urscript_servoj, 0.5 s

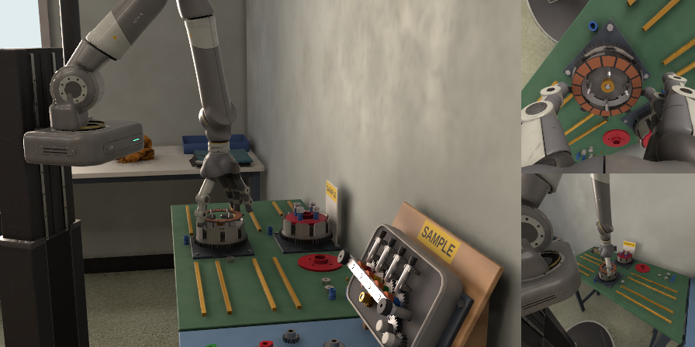R joints -23 35 10 135 -32 13 -17, 366 196 107, 0 1 -100, 30 95 1, 133, tips 0 -82 176, 30 99 175, 0 75 178, -30 95 176. Torso joints 931. Base. Camera 1012 -1365 594, -31 93 -22, 95 32 -1
servoj([-0.4026, 0.6104, 0.1718, 2.3565, -0.5521, 0.2303, -0.2956])
rq_move(32)
set_thumb([0.000, -0.082, 0.176])
set_index([0.030, 0.099, 0.175])
set_middle([0.000, 0.075, 0.178])
set_ring([-0.030, 0.095, 0.176])
set_torso([0.931])
set_base([0.000, 0.000, 0.0000])

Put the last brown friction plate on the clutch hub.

servoj([-0.4405, 0.6306, 0.1384, 2.3557, -0.5529, 0.1922, -0.2652])
rq_move(56)
set_thumb([0.000, -0.074, 0.177])
set_middle([0.000, 0.064, 0.180])
set_ring([-0.030, 0.094, 0.177])
